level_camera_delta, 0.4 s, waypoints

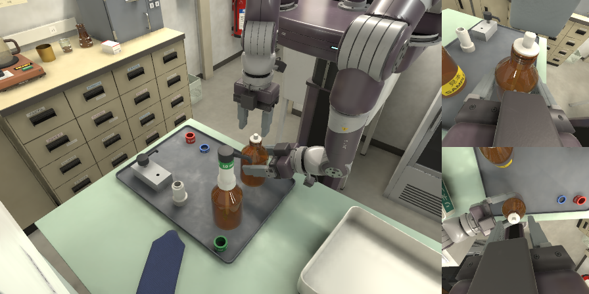R 71 436 561, 0 100 0, -84 0 54, 52. L 78 555 561, -78 42 46, 50 0 86, 77. Base. Camera 633, -2 67 74, 100 3 0

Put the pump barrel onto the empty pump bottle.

R365535448500444500500 L500500500500500500494 B500500500
